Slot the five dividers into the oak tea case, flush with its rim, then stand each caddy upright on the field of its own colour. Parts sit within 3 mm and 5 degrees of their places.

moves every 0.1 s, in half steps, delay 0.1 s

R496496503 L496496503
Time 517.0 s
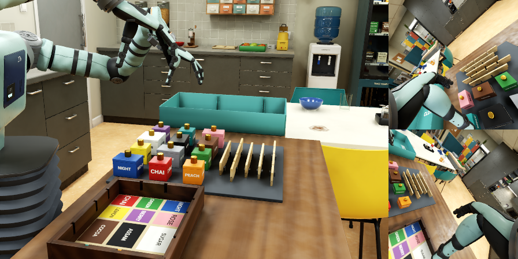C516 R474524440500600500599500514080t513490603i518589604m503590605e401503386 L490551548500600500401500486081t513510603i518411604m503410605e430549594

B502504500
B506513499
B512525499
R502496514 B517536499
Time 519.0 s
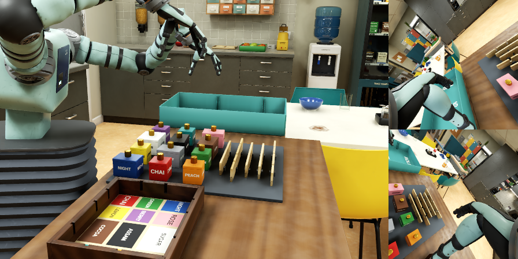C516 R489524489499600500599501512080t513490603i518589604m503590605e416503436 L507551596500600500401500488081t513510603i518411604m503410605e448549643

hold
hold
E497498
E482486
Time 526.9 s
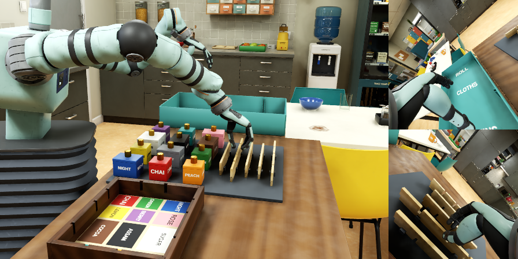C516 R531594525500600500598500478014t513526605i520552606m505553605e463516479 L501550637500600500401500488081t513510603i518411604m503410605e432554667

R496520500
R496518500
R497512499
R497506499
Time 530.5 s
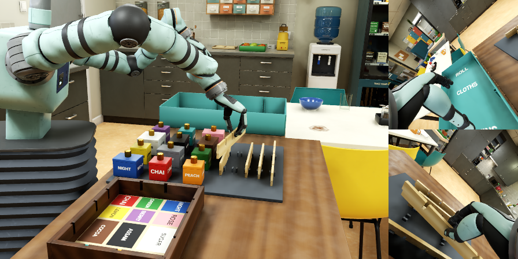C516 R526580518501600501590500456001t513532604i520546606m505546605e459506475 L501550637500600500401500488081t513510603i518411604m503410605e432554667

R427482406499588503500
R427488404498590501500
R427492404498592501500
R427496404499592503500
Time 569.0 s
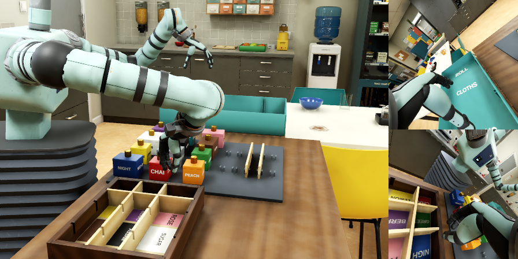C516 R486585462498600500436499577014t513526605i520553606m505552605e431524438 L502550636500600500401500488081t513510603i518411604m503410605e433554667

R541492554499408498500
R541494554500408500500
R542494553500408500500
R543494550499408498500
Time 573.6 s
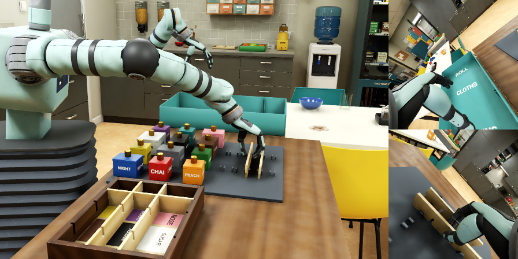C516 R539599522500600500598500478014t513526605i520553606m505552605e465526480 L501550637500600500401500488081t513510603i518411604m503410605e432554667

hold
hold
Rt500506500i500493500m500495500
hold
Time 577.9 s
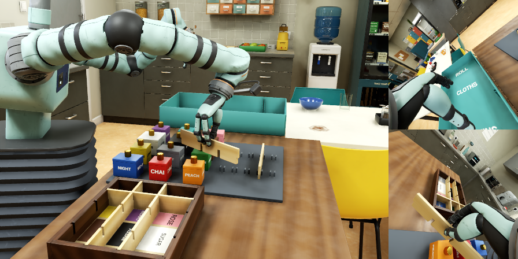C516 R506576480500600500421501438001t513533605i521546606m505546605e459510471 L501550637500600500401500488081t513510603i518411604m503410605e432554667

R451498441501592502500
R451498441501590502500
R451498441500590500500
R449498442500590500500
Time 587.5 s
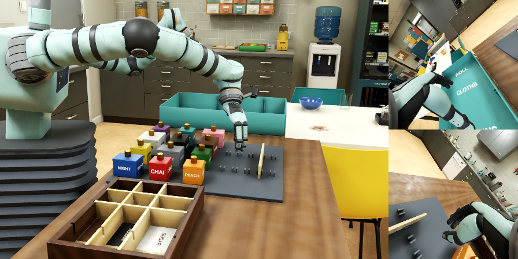C516 R529584499500600498520498402014t513526605i520553605m506553605e465514485 L501550637500600500401500488081t513510603i518411604m503410605e432554667

R550506556504410500500
R548508555504410500500
R543510550504418498500
R537512542504432498500
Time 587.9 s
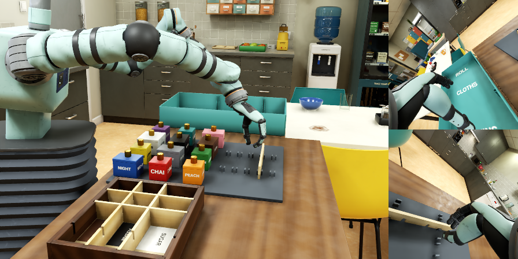C516 R540586513500600499578499438014t513526605i520553605m506553605e465516485 L501550637500600500401500488081t513510603i518411604m503410605e432554667

R530512530502446499500
R520512519502460499500
R512512512504474500500
R508512507504484500500
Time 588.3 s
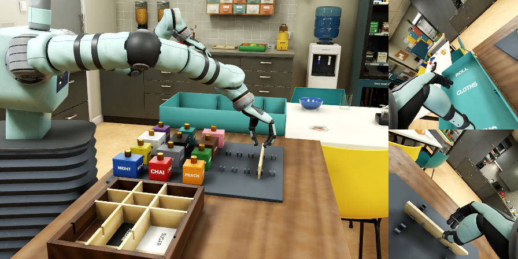C516 R547590519500600499596500471014t513526605i520553605m506553605e466521485 L501550637500600500401500488081t513510603i518411604m503410605e432554667

R503508505502490499500
R499508503
R498506501502498499500
R499504498
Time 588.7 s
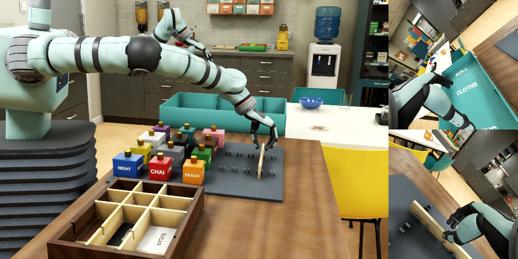C516 R548592521500600500597500478014t513526605i520553605m506553605e466524485 L501550637500600500401500488081t513510603i518411604m503410605e432554667

R497500499500500500500
hold
R497496499
hold
R497498499
R495504498
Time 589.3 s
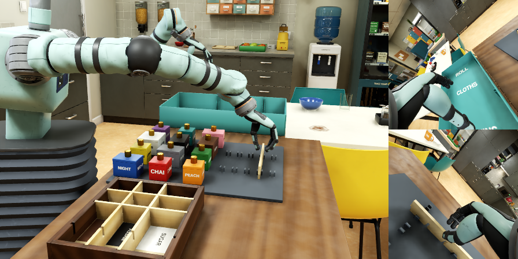C516 R548593521500600500598500478014t513526605i520553605m506553605e466525485 L501550637500600500401500488081t513510603i518411604m503410605e432554667

R495510498
R495518498
R496522500
R497518499
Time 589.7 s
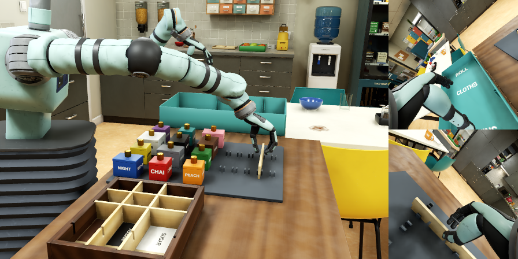C516 R548596520500600500598500478014t513526605i520553605m506553605e466526485 L501550637500600500401500488081t513510603i518411604m503410605e432554667

R497510499
hold
hold
hold
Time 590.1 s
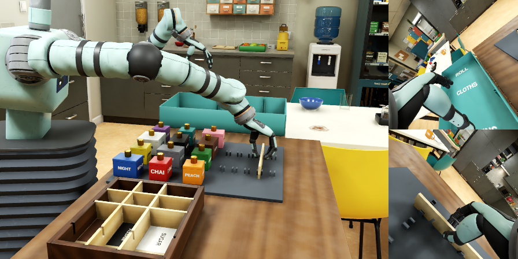C516 R548599520500600500598500478014t513526605i520553605m506553605e467528486 L501550637500600500401500488081t513510603i518411604m503410605e432554667

hold
hold
R496498497
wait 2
R497496499
hold
Rt500504500i500498500m500497500
Rt500506500i500496500m500495500
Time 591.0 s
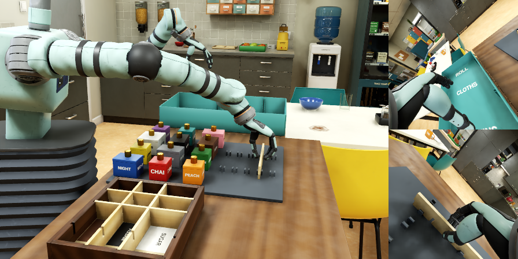C516 R548599520500600500598500478014t513526605i520553605m506553605e466528485 L501550637500600500401500488081t513510603i518411604m503410605e432554667

Rt500506500m500495500
Rt500506500i500496500m500495500
Rt500506500i500496500m500495500
Rt500501499i500496500m500500499
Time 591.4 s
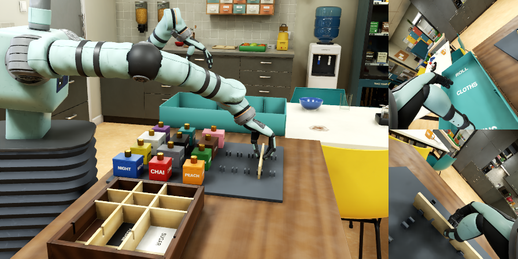C516 R548599520500600500598500478004t513531605i520549605m506548606e466528485 L501550637500600500401500488081t513510603i518411604m503410605e432554667

Rt500505499i500499500m499498499
Rt501511496i499497499m499495498
Rt501517494i499495498m499492497
Rt502517493i499493497m499491496
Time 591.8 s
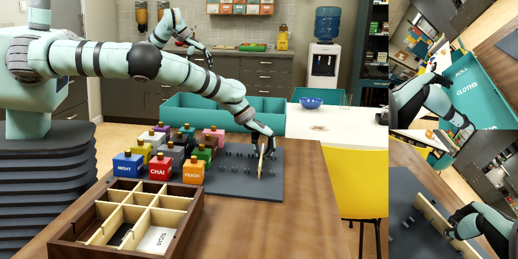C516 R548599520500600500598500478002t513532605i520548606m505547606e466528485 L501550637500600500401500488081t513510603i518411604m503410605e432554667

Ri499492497
hold
Rt501516494
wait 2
Rt502516494i498493497
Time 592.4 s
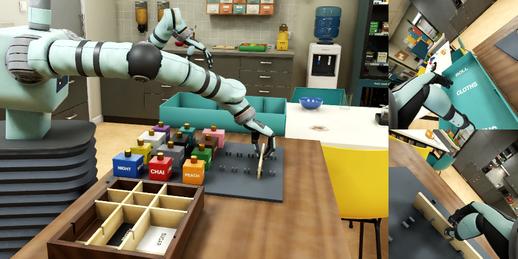C516 R548599520500600500598500478001t513533605i521547605m505547606e466528485 L501550637500600500401500488081t513510603i518411604m503410605e432554667

Rt503516494
hold
hold
hold
hold
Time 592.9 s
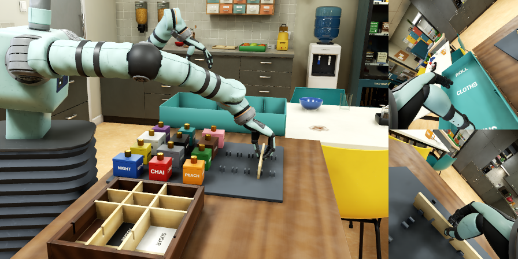C516 R548599520500600500598500478001t513533605i520547605m505547606e466528485 L501550637500600500401500488081t513510603i518411604m503410605e432554667

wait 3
R497470499
R494442496500504500500
R483424483500520500500
R471420467500540500500e491450485
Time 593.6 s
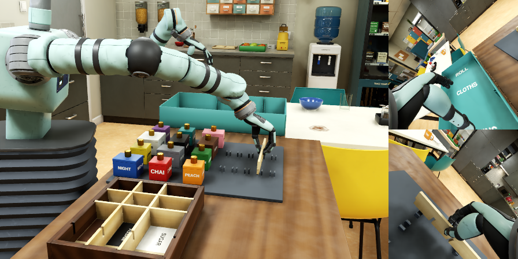C516 R547593520500600500597500477001t513533605i520547605m505547606e466524484 L501550637500600500401500488081t513510603i518411604m503410605e432554667

R458436449500564500500e490456487
R447458434500582500500
R444472427500590500500
R444480427499592503500
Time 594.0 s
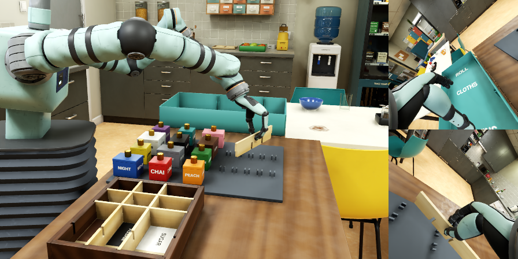C516 R539580509501600501577500437001t513533605i520547605m505546606e463513480 L501550637500600500401500488081t513510603i518411604m503410605e432554667

R442484428499592503500
R441488426498592501500
R441488426498590501500
R441492426501590502500
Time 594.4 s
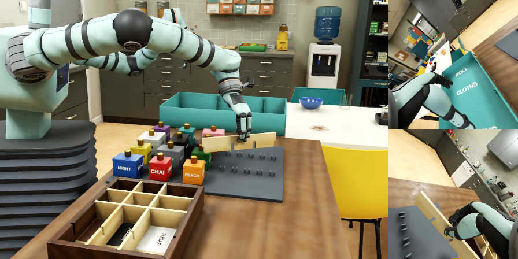C516 R527577493501600501519500402001t514533605i520547605m505546606e462509478 L501550637500600500401500488081t513510603i518411604m503410605e432554667

R441494426501592502500
R442494428498592501500
R441496426498592501500
R439496427499592503500
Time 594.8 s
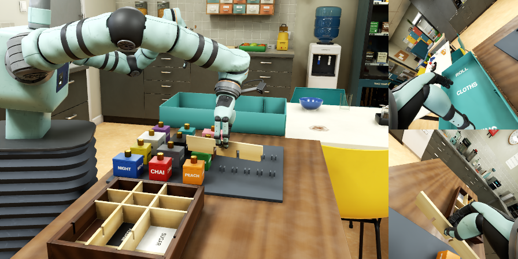C516 R515576477501600501453501412001t514533605i520547605m505546606e459509473 L501550637500600500401500488081t513510603i518411604m503410605e432554667

R439498427501590502500
R441498426500592500500
R441498426498592501500
R440500429501590502500
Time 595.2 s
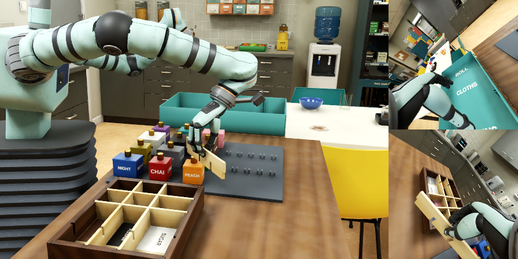C516 R503576461501600500407501463001t514533605i520547605m505546606e454511463 L501550637500600500401500488081t513510603i518411604m503410605e432554667

R441500430501588502500
R441498430500588500500
R440500429500590500500
R440500429500588500500
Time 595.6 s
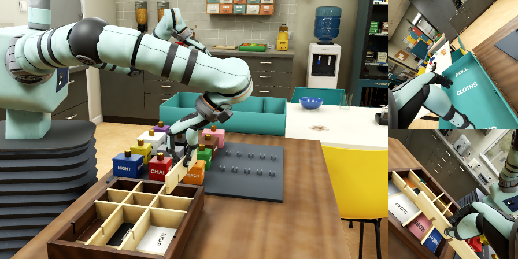C516 R490576445501600500405500531001t514533605i520547605m505546606e444514449 L501550637500600500401500488081t513510603i518411604m503410605e432554667

R441502430500588500500
R442504432500588500500
R445504433500588500500
R445504435500586500500
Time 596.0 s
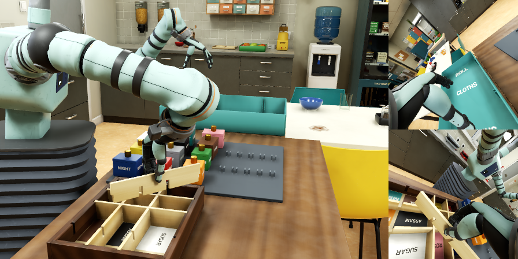C516 R478578429500600500446500584001t514533605i520547605m505546606e428517437 L501550637500600500401500488081t513510603i518411604m503410605e432554667

R451506443500574500500
R459508455500560500500
R470508468500544500500
R478506477500532500500
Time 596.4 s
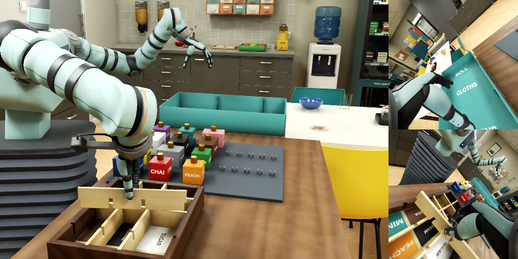C516 R468580415500600500500500600001t514533605i520547605m505546606e414515432 L501550637500600500401500488081t513510603i518411604m503410605e432554667

R486506484500522500500
R489506490500516500500
R491506495500510500500
R493506499
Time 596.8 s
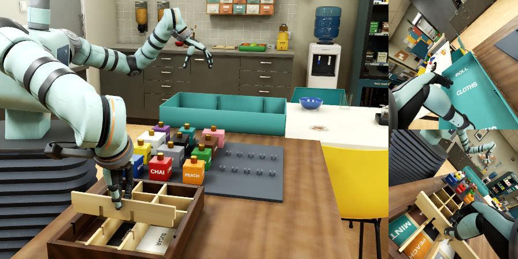C516 R465582411500600500520500598001t514533605i520547605m505546606e411514431 L501550637500600500401500488081t513510603i518411604m503410605e432554666

R496506500497502499500
R498504501
R497498504500500500500
R497496504
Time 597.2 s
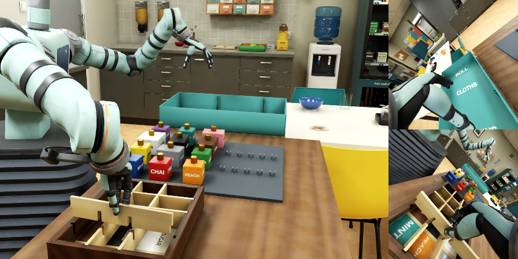C516 R464584410500600499522501597001t514533605i520547605m505546606e410514431 L501550637500600500401500488081t513510603i518411604m503410605e432554666

R498496501
hold
hold
hold
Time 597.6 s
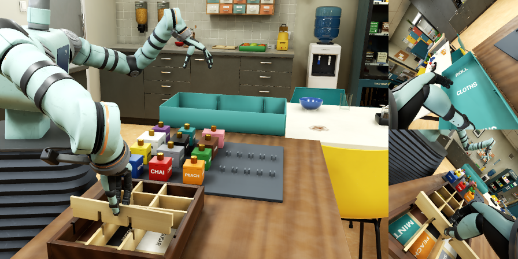C516 R464584410500600500522500597001t514533605i520547605m505546606e411515431 L501550637500600500401500488081t513510603i518411604m503410605e432554666

hold
R498496505
hold
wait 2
R499502503503492496500
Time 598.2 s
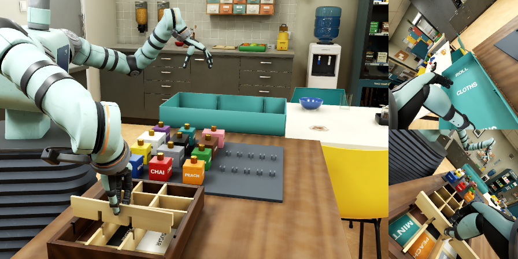C516 R464584411500600500522500598001t514533605i520547605m505546606e410514431 L501550637500600500401500488081t513510603i518411604m503410605e432554667

R499506503506486495500
R498504501
hold
hold
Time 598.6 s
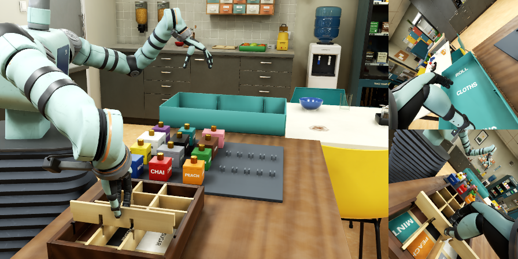C516 R465586411502600503516497599001t514533605i520547605m505546606e413517431 L501550637500600500401500488081t513510603i518411604m503410605e432554666

hold
hold
hold
hold
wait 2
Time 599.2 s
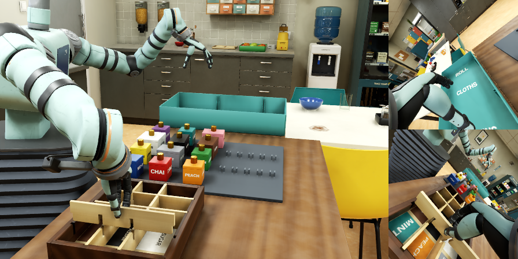C516 R464586411502600503516497599001t514533605i520547605m505546606e413517431 L501550637500600500401500488081t513510603i518411604m503410605e432554666

hold
R498498501499498503500
R500502500
R501506502499500503500
R499506503
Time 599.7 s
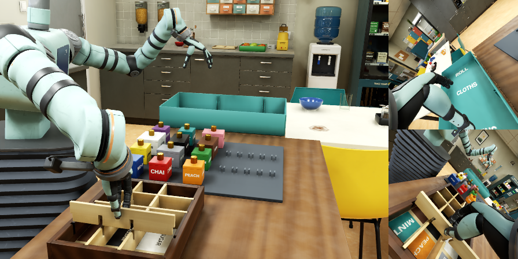C516 R465586411501600502515498599001t514533605i520547605m505546606e414517431 L501550637500600500401500488081t513510603i518411604m503410605e432554667

R496506502
R496506502
R499506503
R498506501
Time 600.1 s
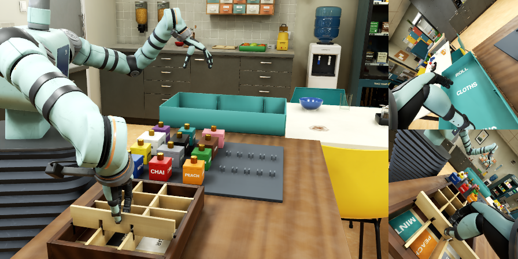C516 R465589411500600502516498599001t514533605i520547605m505546606e415519431 L501550637500600500401500488081t513510603i518411604m503410605e432554667

R496506502
R497508504
R497508504
R496504502
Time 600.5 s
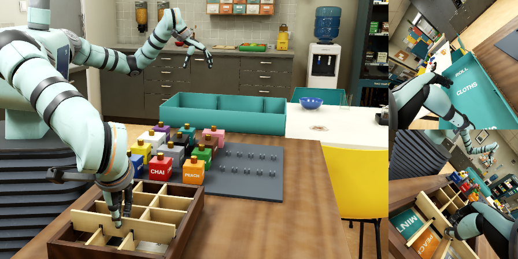C516 R465591411500600502516498599001t514533605i520547605m505546606e415520431 L501550637500600500401500488081t513510603i518411604m503410605e432554667

R496502502
R496502502
R501504502
R501504502
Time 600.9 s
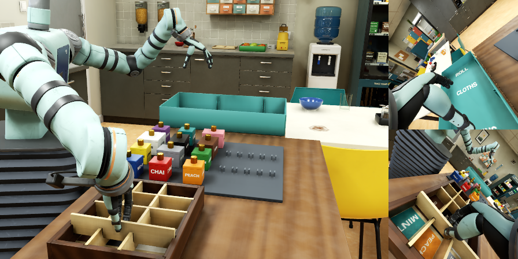C516 R464593411500600502516498599001t514533605i520547605m505546606e416520431 L501550637500600500401500488081t513510603i518411604m503410605e432554667

R499504503499500498500
R496506502
R495506503499500498500
R495508503498500496500
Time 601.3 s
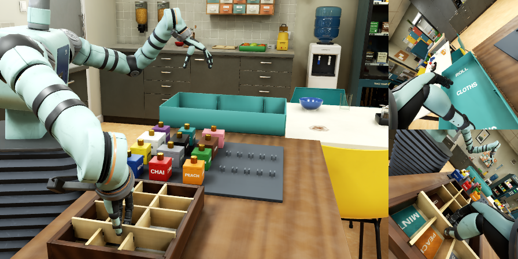C516 R465595411500600502516498599001t514533605i520547605m505546606e416522431 L501550637500600500401500488081t513510603i518411604m503410605e432554667

R497506504
R498504501
hold
R497498504
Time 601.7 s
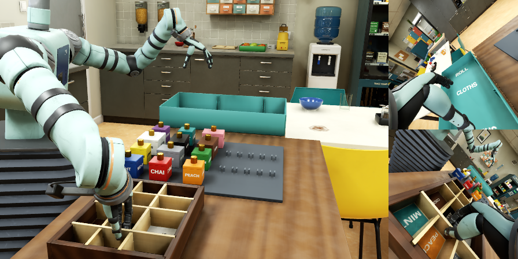C516 R465597411502600501516498599001t514533605i520547605m505546606e416522431 L501550637500600500401500488081t513510603i518411604m503410605e432554667

hold
hold
hold
R496496502502498504500
R495496503501494506500
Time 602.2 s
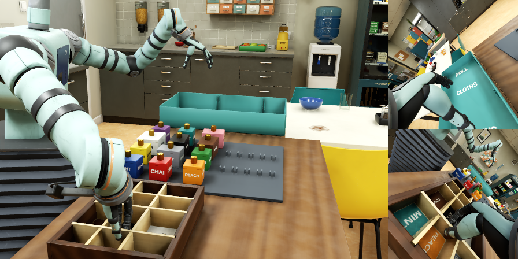C516 R464597411502600501516498599001t514533605i520547605m505546605e416522431 L501550637500600500401500488081t513510603i518411604m503410605e432554666

R495498504498496505500
R495500504
hold
R495500503
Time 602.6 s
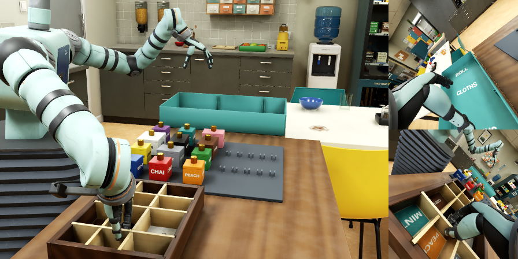C516 R464597411498600501513499599001t513533605i520547605m505546605e417523431 L501550637500600500401500488081t513510603i518411604m503410605e432554667

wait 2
Rt501509497i499496499m500496498
R495498503t500501500i500499500m500499500
Rt500499500i500501500m500501500
R496492502t500499500i500502500m500502500
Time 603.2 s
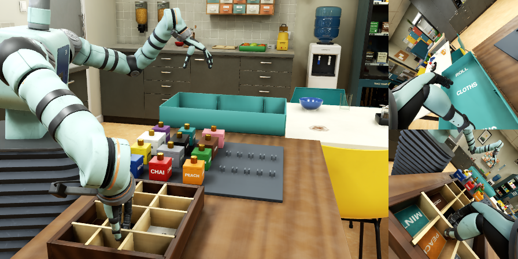C516 R464597411498600501513499599003t513531605i520547605m505546605e417523431 L501550637500600500401500488081t513510603i518411604m503410605e432554667

R496470502t500499500i500503500m500503500
R498446510500496500500t500498500i500503500m500503500
R505440544502478499500t500492499i500507500m500507500
R513446580502460499500t500488499i500512500m500512500
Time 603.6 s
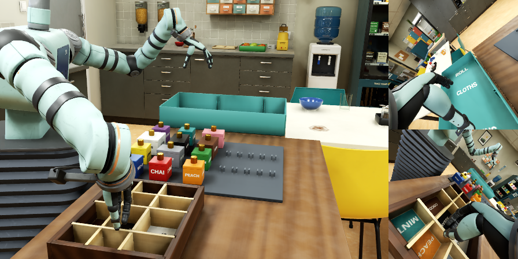C516 R464590413498600501510499600008t513529605i520551605m505549605e415519431 L501550636500600500401500488081t513510603i518411604m503410605e432554667

R519460602500450500500t500486499i500514500m500514500
R519472612500446500500i500509500
R520480619500442500500
R521486620502440499500t500498500
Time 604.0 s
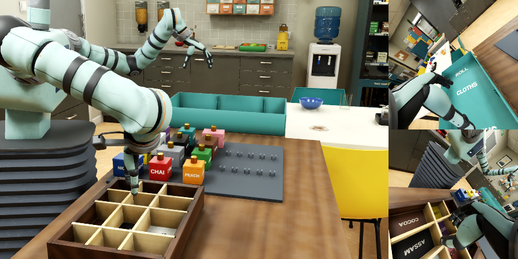C516 R468583435498600500471500596036t513516604i520564605m505563605e413514432 L501550637500600500401500488081t513510603i518411604m503410605e432554666

R522488622502440499500
R520490623502440499500
R521492625502438499500e572510531
R521494625500438500500e583512541
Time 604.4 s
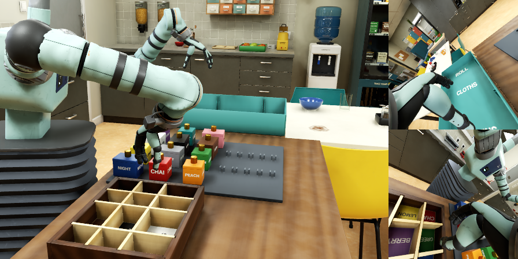C516 R473581462499600500431500572037t512514604i520565605m505564605e422515435 L501550637500600500401500488081t513510603i518411604m503410605e433554666

R521494625500438500500e589512553
R519496626503438501500
R520496628503438501500
R521496625502440499500
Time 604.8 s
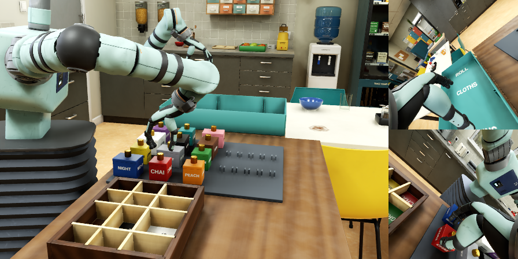C516 R478581490499600499405499531037t512514604i520565605m505564605e441517446 L501550637500600500401500488081t513510603i518411604m503410605e433554667

R519496621501440497500
R518496619502440499500
R517498618500442500500
R518498615502442499500
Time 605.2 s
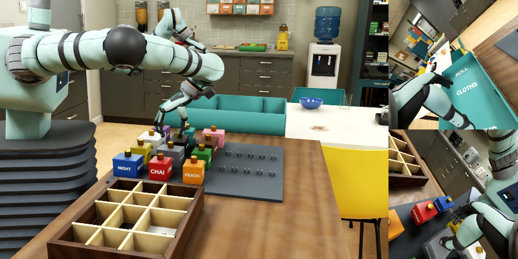C516 R483581517499600499401499485037t512514604i520565605m505564605e459518468 L501550637500600500401500488081t513510603i518411604m503410605e432554667

R518498611502444499500
R518498609501446497500
R516498605501446497500
R516500601502448499500
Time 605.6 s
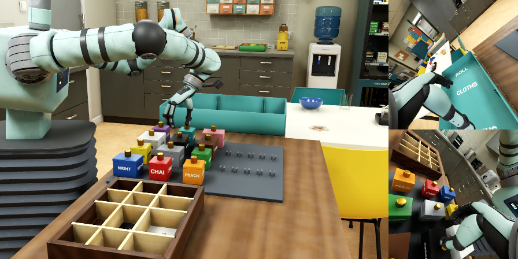C516 R488581542500600499417499445037t512514604i520565605m505564605e467516497 L501550637500600500401500488081t513510603i518411604m503410605e432554667

R515502594502452499500
R515502584502458499500
R511500566504466498500
R509500547503474496500
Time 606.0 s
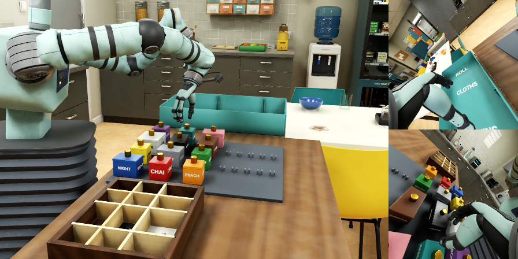C516 R491582562499600499441499420037t512514604i520565605m505564605e465515524 L501550637500600500401500488081t513510603i518411604m503410605e432554667

R505500531501482497500
R503500521502488499500
R501502513502492499500
R499502507500494500500
